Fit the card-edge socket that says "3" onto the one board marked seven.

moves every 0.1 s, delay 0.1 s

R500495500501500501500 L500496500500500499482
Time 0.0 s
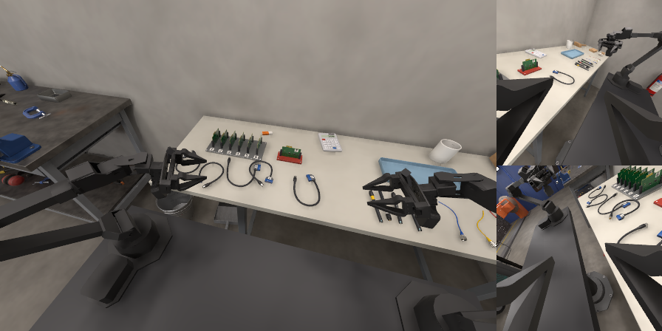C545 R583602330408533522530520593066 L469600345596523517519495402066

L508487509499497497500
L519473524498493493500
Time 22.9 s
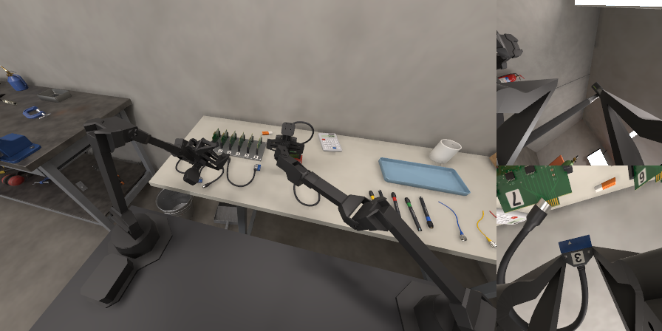C545 R553634430527527592404500528034 L480597360566444450435424500056

hold
R502486502
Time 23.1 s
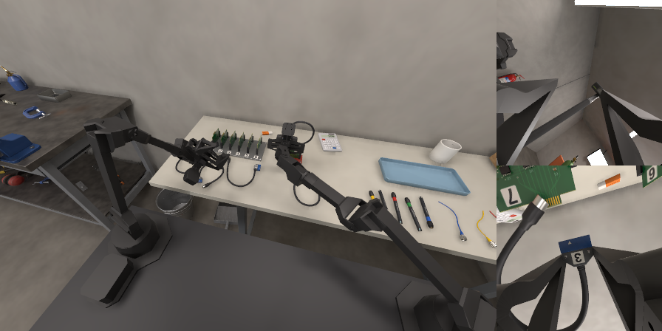C545 R553634431527526593404501528034 L480597360566444450435424500056

hold
hold
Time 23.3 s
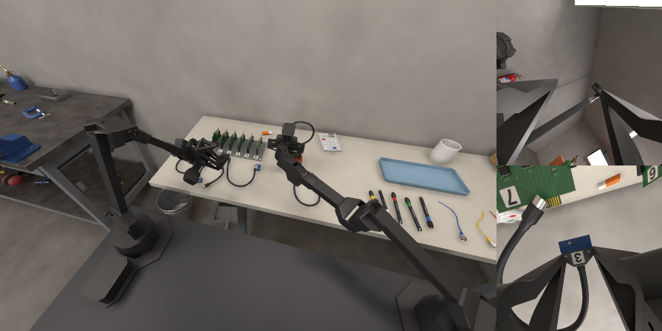C545 R553634431527526593404500528034 L480597360566444450435424500056

hold
R508489497496502500500
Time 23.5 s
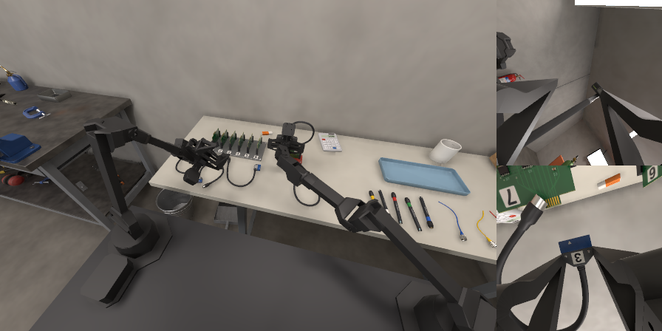C545 R553634431527526593404500528034 L480597360566444450435424500056

R513491494490503501500
R514485496492503504500
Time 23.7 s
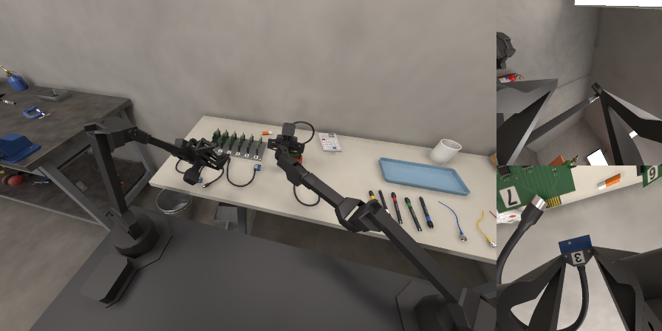C545 R554638430528531591404503528034 L480597360566444450435424500056

R511469500499502507500
R509460503505502508500
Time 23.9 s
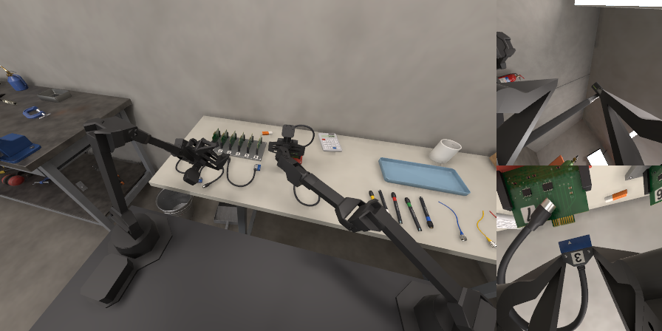C545 R555642430529537588405505529034 L480597360566444450435424500056

R508462504507501507500
R507476505506500504500
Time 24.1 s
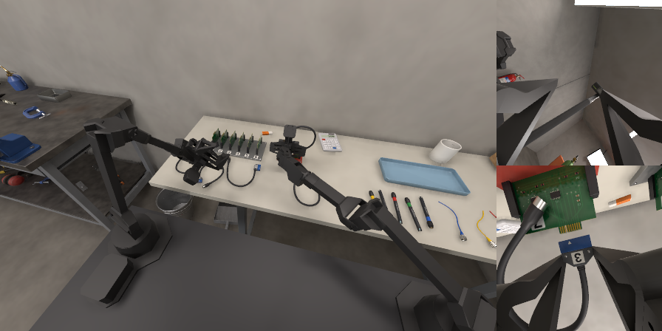C545 R556642430529537588405502531034 L480597360566444450435424500056

R506487506504500502500
R504485505
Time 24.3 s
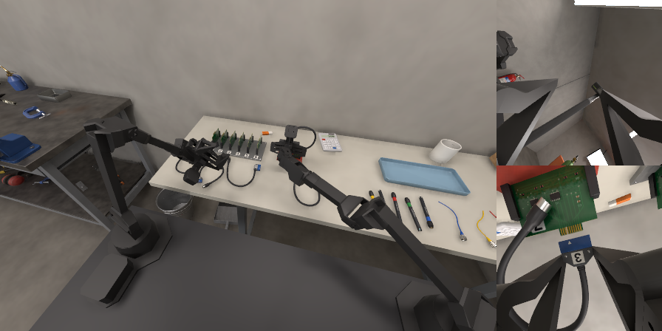C545 R557644431529537588405501531034 L480597360566444450435424500056

hold
hold
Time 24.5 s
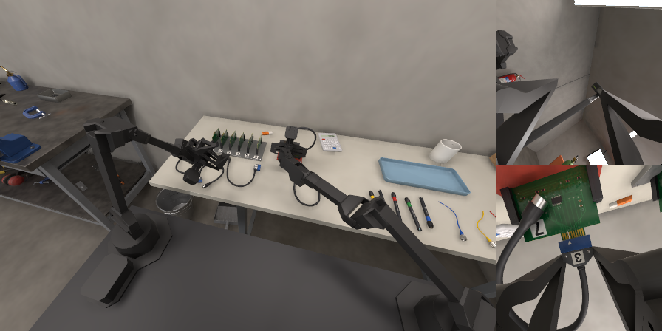C545 R558644431529537588405501531034 L480597360566444450435424500056

hold
R501483503
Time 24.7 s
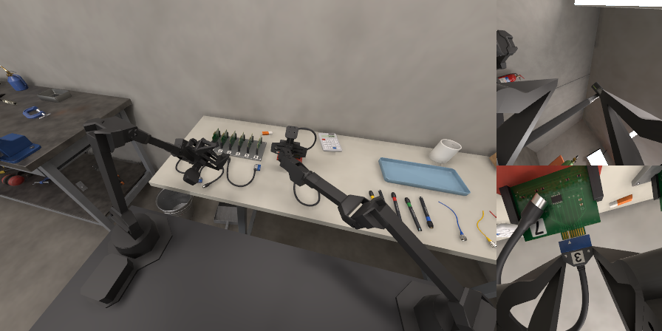C545 R558644431529537588405501531034 L480597360566444450435424500056

hold
hold
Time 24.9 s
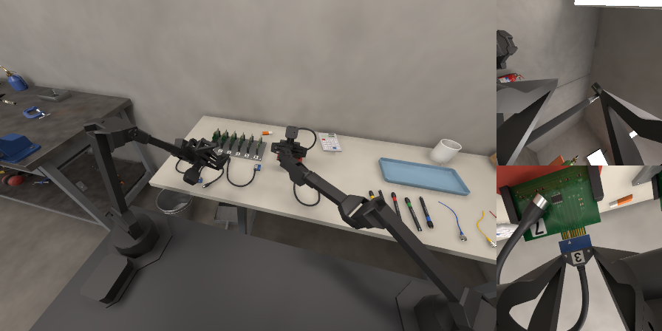C545 R558643431529537588405501531034 L480597360566444450435424500056

hold
hold
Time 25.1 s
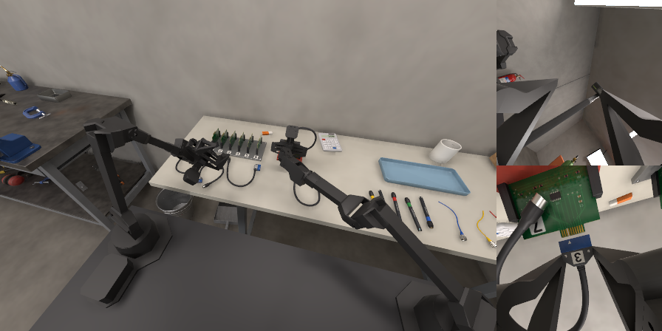C545 R558643431529536589405500531034 L480597360566444450435424500056

hold
hold
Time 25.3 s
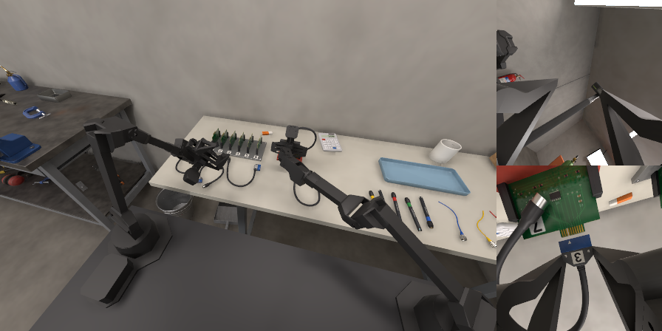C545 R558643431529536589405500531034 L480597360566444450435424500056

hold
hold
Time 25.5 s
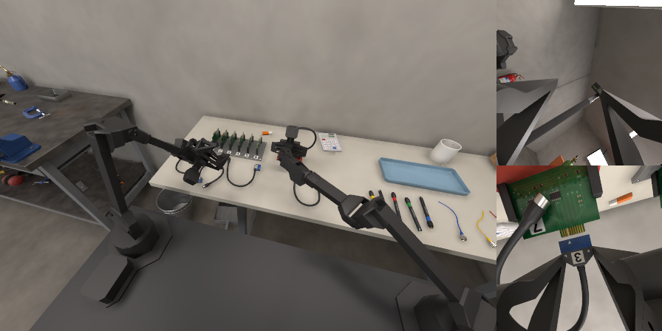C545 R558643431529536589405500531034 L480597360566444450435424500056

hold
hold
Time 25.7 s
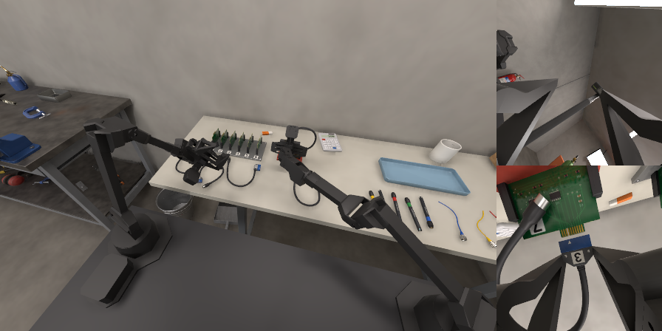C545 R558643431529536589405500531034 L480597360566444450435424500056

hold
hold
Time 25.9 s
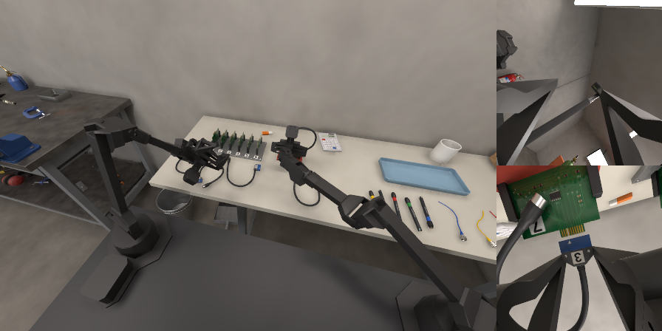C545 R558643431529536589405500531034 L480597360566444450435424500056

hold
L496490496
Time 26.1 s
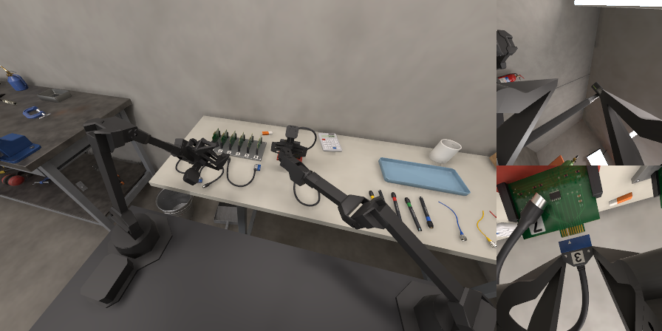C545 R558643431529536589405500531034 L480597360566444450435424500056

hold
hold
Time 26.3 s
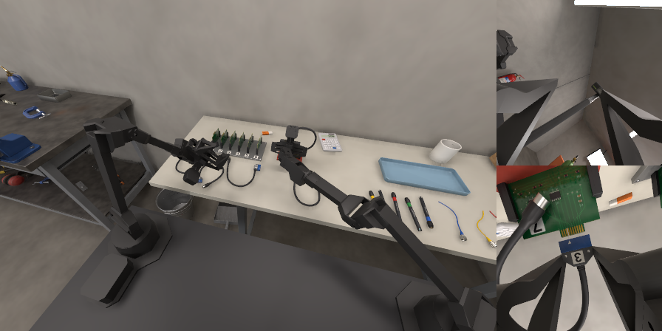C545 R558643431529536589405500531034 L480597360566444450435424500056

hold
hold
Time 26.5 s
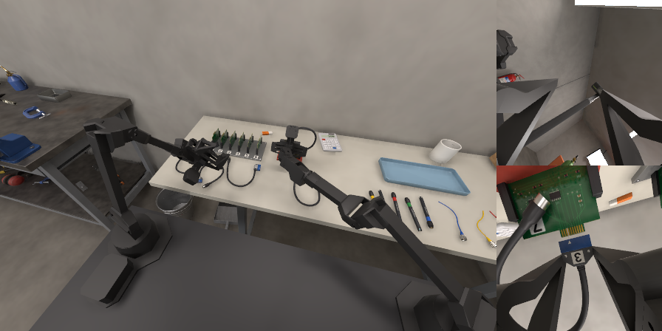C545 R558643431529536589405500531034 L480597360566444450435424500056

hold
hold
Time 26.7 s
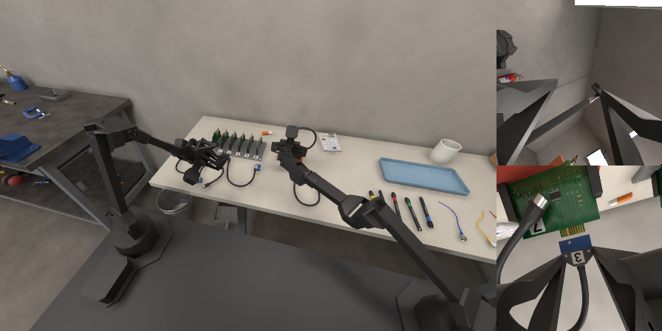C545 R558643431529536589405500531034 L480597360566444450435424500056

R501472501501499503500
R502459500501499505500
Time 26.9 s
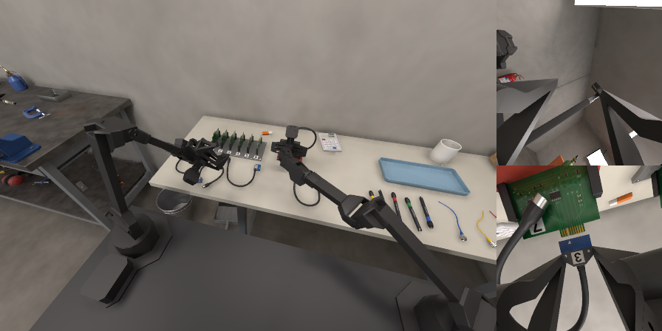C545 R558643431529537588405501531034 L480597360566444450435424500056

R502455500
hold
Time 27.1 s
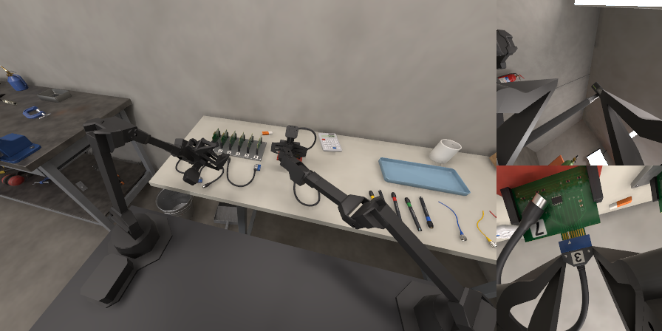C545 R557644431527540588405500530034 L480597360566444450435424500056

R503452501505500504500
R503452501
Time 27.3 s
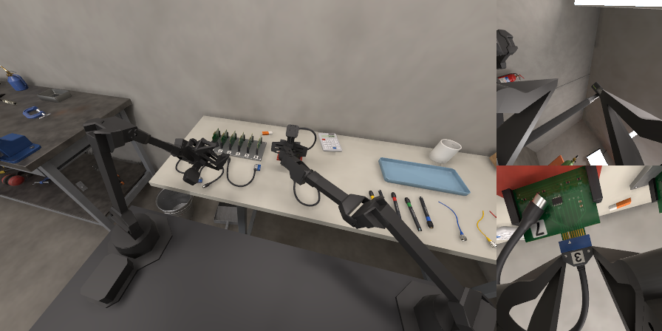C545 R557644431527541587404500529034 L480597360566444450435424500056

hold
hold
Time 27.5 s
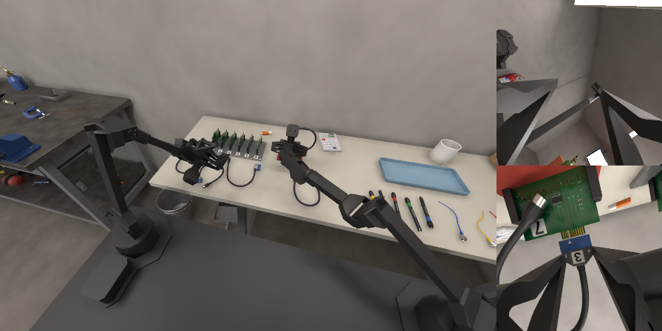C545 R557643431527541587404500529034 L480597360566444450435424500056

hold
hold
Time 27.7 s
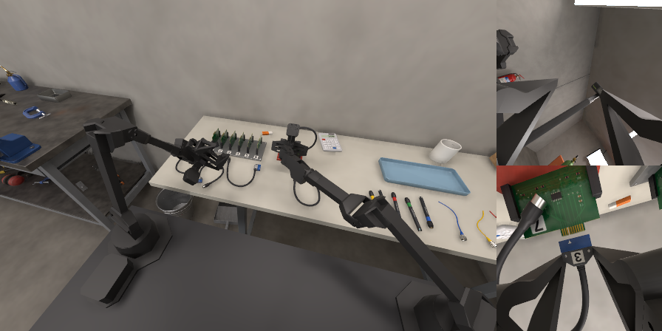C545 R557643431527541587404500530034 L480597360566444450435424500056

R499459499
R497462498506499503500
R496463497
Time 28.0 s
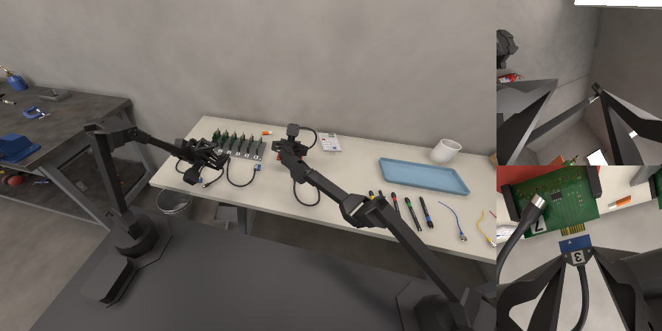C545 R558643431527541587405500530034 L480597360566444450435424500056

R496467497505499503500 L496490496
R501485498502500501500
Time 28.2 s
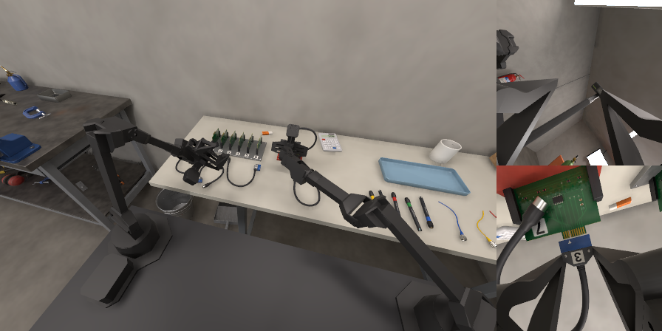C545 R557644430527540587404500529034 L480597360566444450435424500056

R505507498498501500500
R507520498495502499500
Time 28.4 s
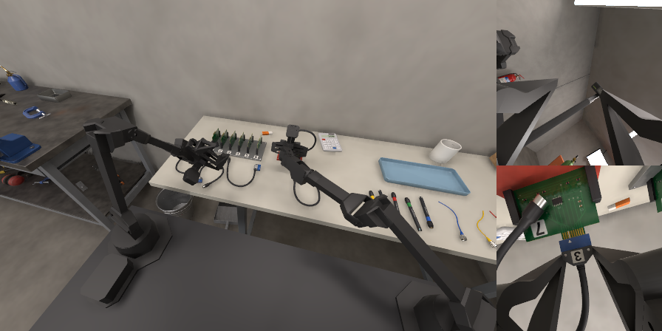C545 R557644430527540588404500529034 L480597360566444450435424500056

R509529498493502498500
R510531499
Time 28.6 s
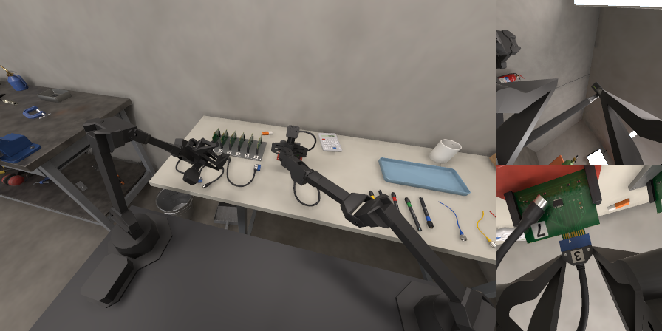C545 R557644430527540587404499530034 L480597360566444450435424500056

R510531499
hold
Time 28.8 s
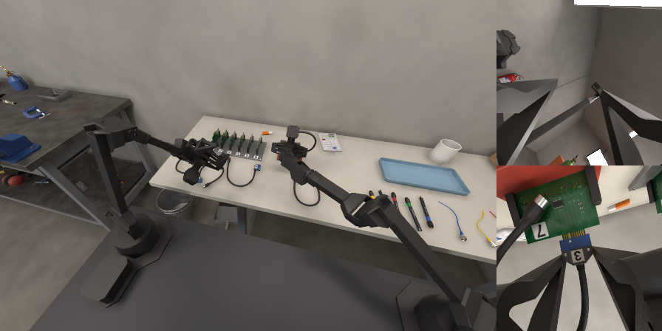C545 R557644430527541587404499530034 L480597360566444450435424500056

hold
hold
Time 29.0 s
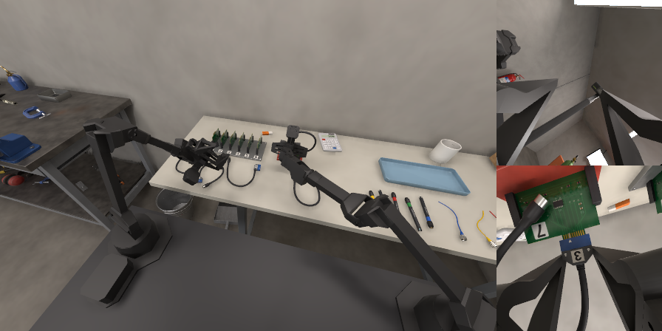C545 R557644430527541587404499530034 L480597360566444450435424500056

hold
hold
R511519502496502498500
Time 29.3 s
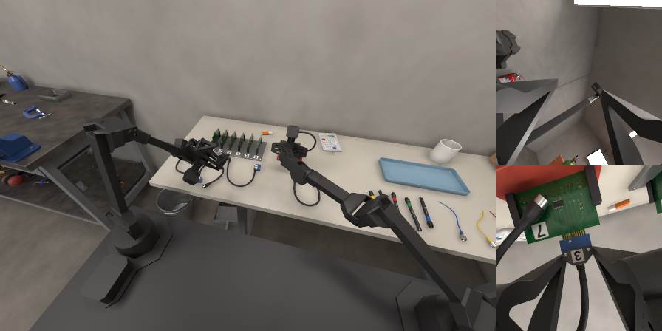C545 R557644430527541587404499530034 L480597360566444450435424500056

R512509505497502499500
R513509506
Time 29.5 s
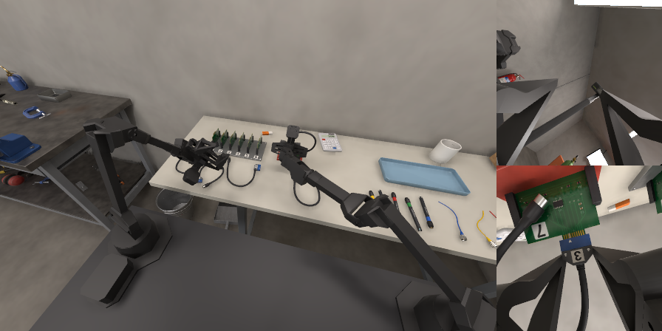C545 R557644430527541587404499530034 L480597360566444450435424500056

R513510505
R514510505
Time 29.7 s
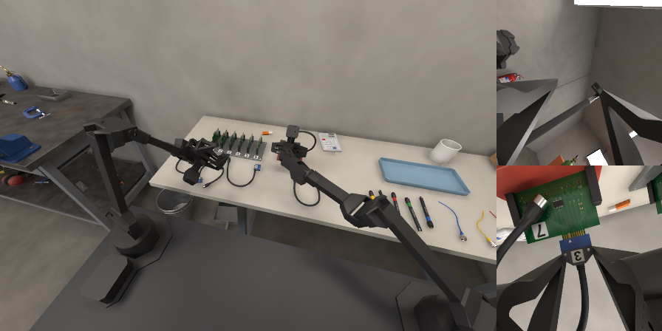C545 R557644430527541587404500529034 L480597360566444450435424500056

hold
hold
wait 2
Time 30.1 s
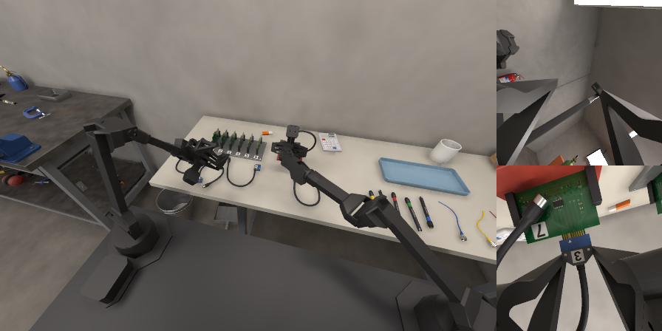C545 R557644430527541587404500529034 L480597360566444450435424500056

R514499506500502500500
R513490507502502501500
R514488507
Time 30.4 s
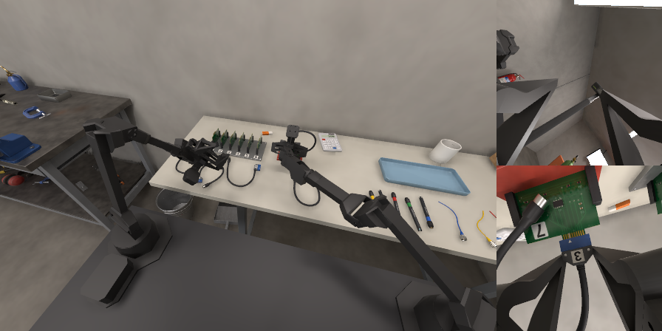C545 R557644431527541587404499529034 L480597360566444450435424500056

hold
hold
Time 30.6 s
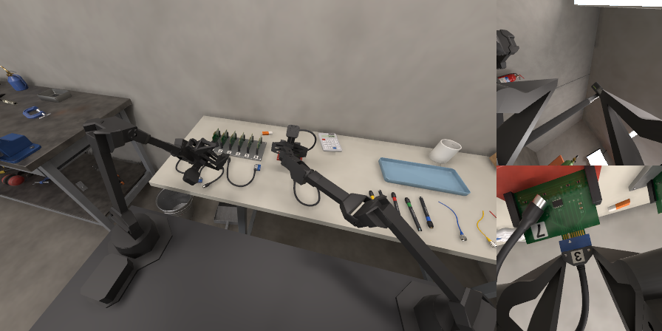C545 R557644431526541587404499529034 L480597360566444450435424500056

hold
R516489507501503500500
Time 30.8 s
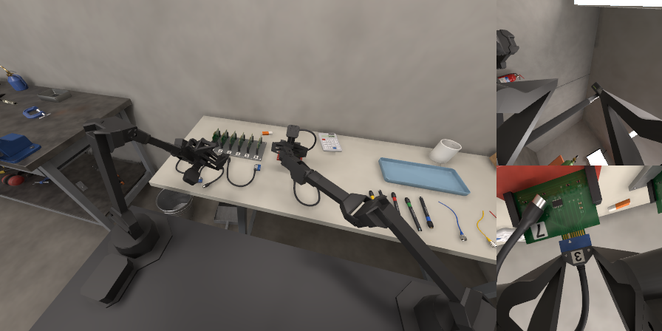C545 R557644431526541587404499529034 L480597360566444450435424500056

R518492508
R520499508500503499500
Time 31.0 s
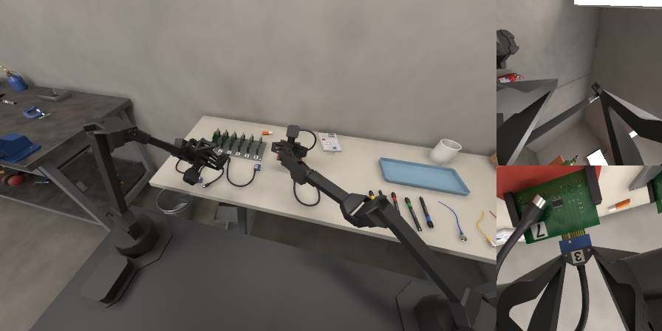C545 R557644431526541587404499529034 L480597360566444450435424500056

R521505507499504498500
R521506507
hold
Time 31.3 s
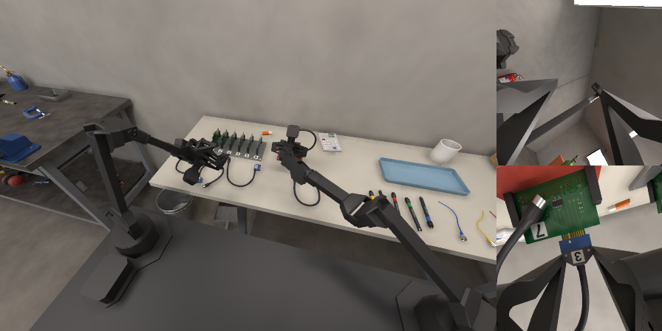C545 R557644431526541587404499529034 L480597360566444450435424500056

R521507507
hold
R521506507498504499500
R521506506496503499500
R521506504493502500500
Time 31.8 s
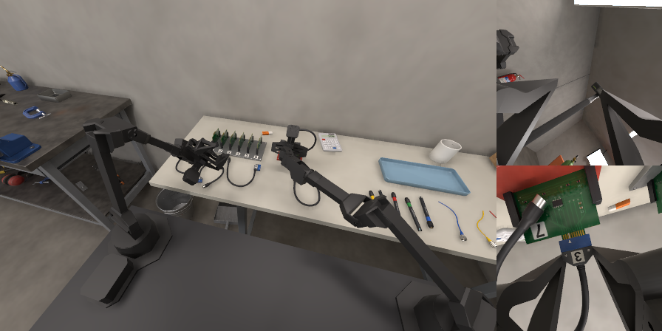C545 R557644431526541587404499529034 L480597360566444450435424500056

R522509504491502500500
R522513504490502500500
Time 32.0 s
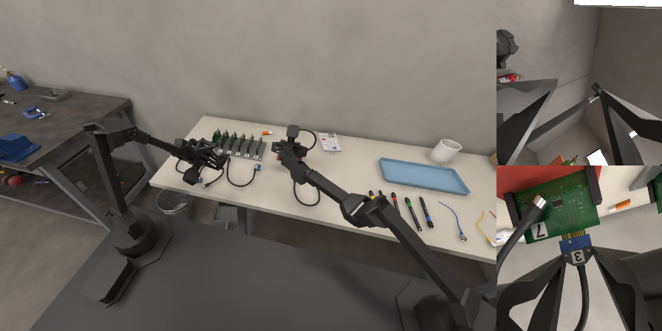C545 R557644431525544586404499528034 L480597360566444450435424500056

R523521503490503499500
R525528502490505498500
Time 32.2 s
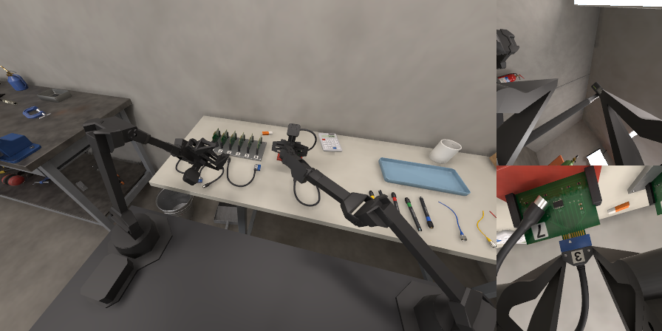C545 R557644431524546586404498527034 L480597360566444450435424500056

R525529502491505497500
hold
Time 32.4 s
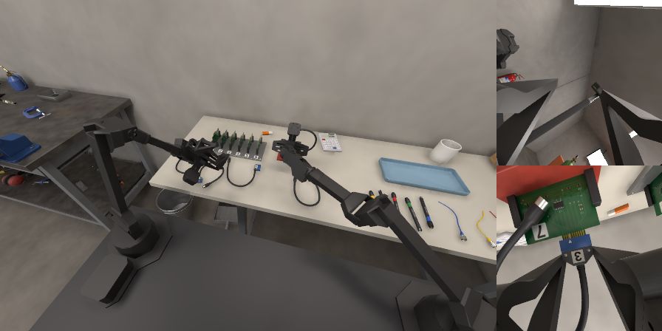C545 R557644430523547585404498527034 L480597360566444450435424500056

hold
hold
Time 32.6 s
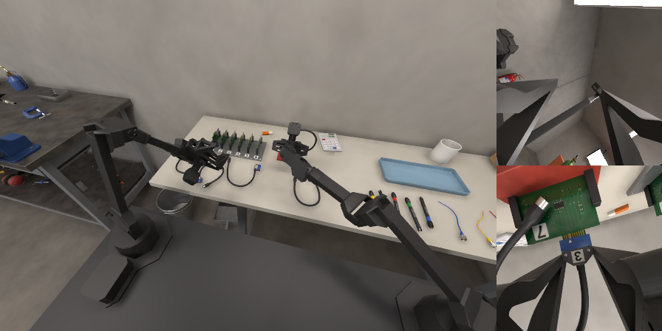C545 R557644430523548585404498527034 L480597360566444450435424500056

R522524503497504495500
R519519504501503494500
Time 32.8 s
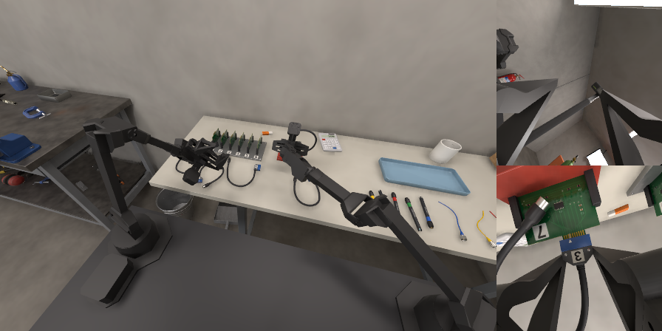C545 R557644430523547585404498527034 L480597360566444450435424500056

R517518503504503494500
R515518503504502494500
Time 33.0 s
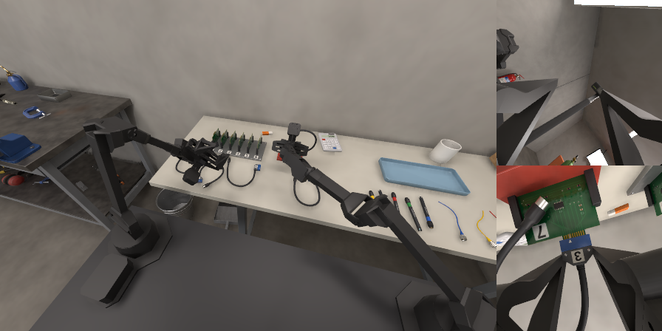C545 R557645431524545586404498528034 L480597360566444450435424500056

R514523501
R513527500498501495500
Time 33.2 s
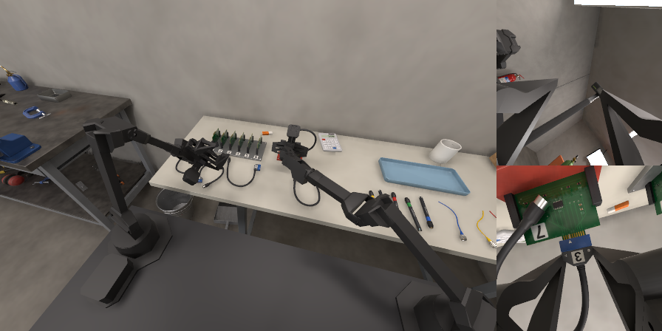C545 R558645431525540588404499528034 L480597360566444450435424500056

R512528499
R511529499494502497500
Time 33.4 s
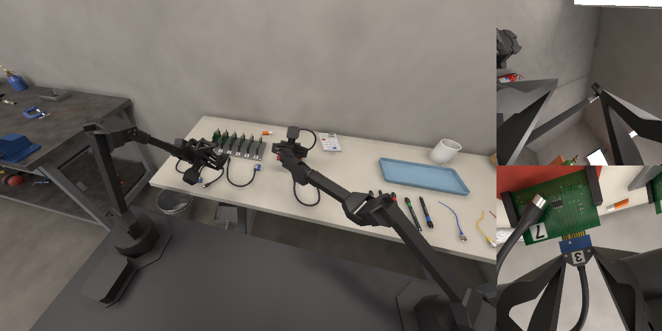C545 R558645431526538589404499528034 L480597360566444450435424500056

R511529499
hold
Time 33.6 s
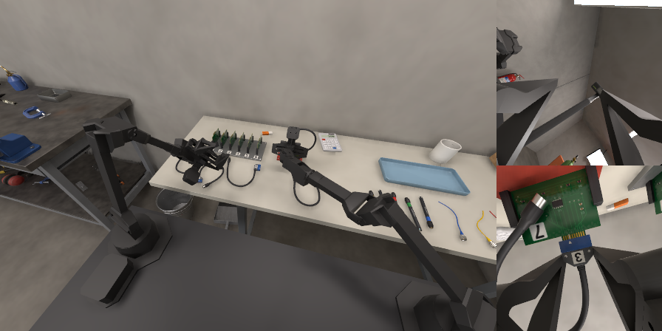C545 R558645431526538589404500528034 L480597360566444450435424500056

hold
R513529501
R515531501
R516539500492503497500
R516547498490503497500
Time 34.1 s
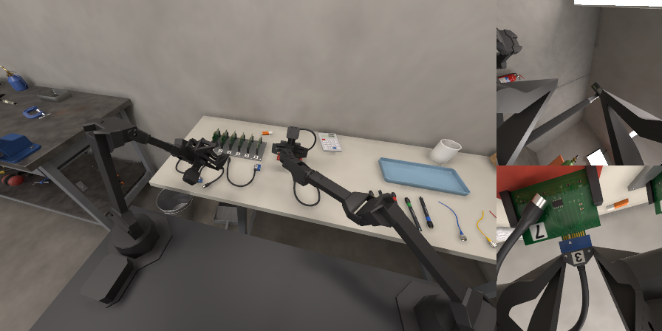C545 R558645431526538589404500528034 L480597360566444450435424500056

R517553497489503496500
R517557496488504496500
R517558495
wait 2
R519561496
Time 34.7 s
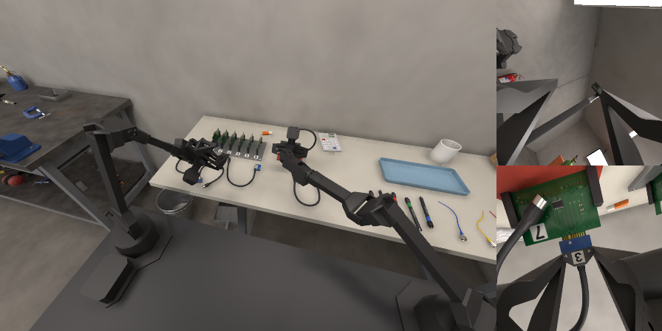C545 R558645431526538589404499528034 L480597360566444450435424500056

R521564497488504496500
R522568496487505495500
R523571495486505495500
R523572495
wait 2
R515562493488504496500
R509556491489503497500
R508563488488503496500
R509572486486503496500
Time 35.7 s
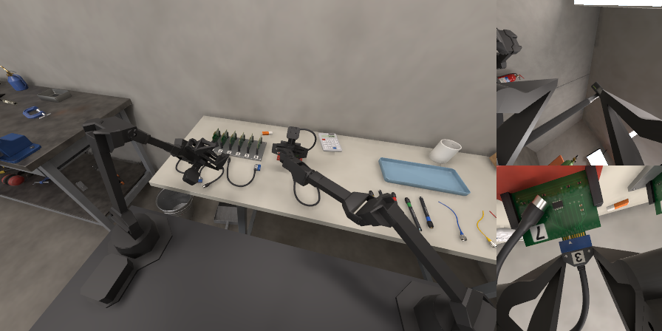C545 R558645431526538589404499528034 L480597360566444450435424500056

R509574485485503495500
hold
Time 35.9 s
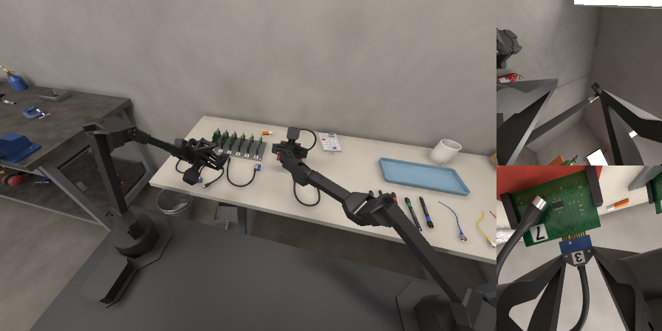C545 R558645431526537589404499529034 L480597360566444450435424500056

R500471503505500502490 L499495499501500499500
R502459507508500503490
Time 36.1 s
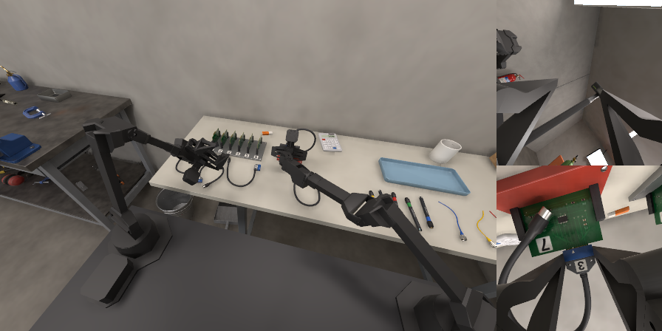C545 R557652429527541587404502528035 L480597360566444450435424500056

R502451509509500504490
hold
